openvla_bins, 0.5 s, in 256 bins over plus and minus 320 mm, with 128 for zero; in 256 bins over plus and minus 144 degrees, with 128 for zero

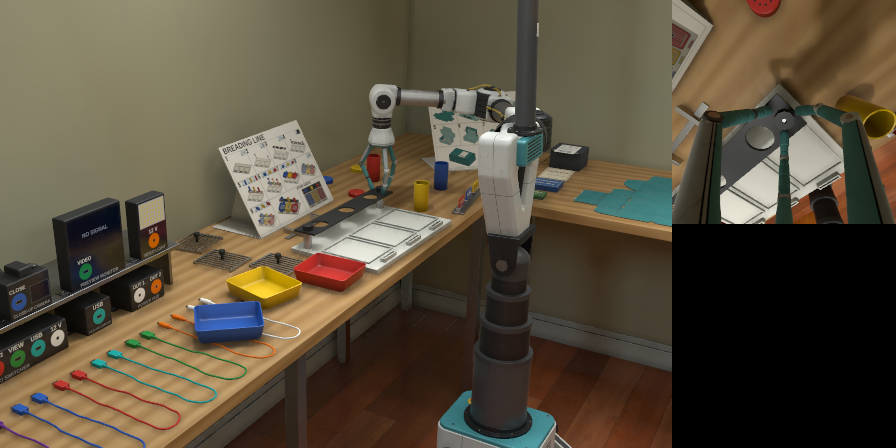R 145 -119 2730, 0 94 35, 95 11 -28, 40, tips 0 -26 199, 23 13 199, -23 14 200. Base. Camera 1794, 0 -93 -35

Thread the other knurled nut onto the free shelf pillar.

128 128 128 128 75 108 58 128 128 128 128 128 128 128 128 128 128 128 128
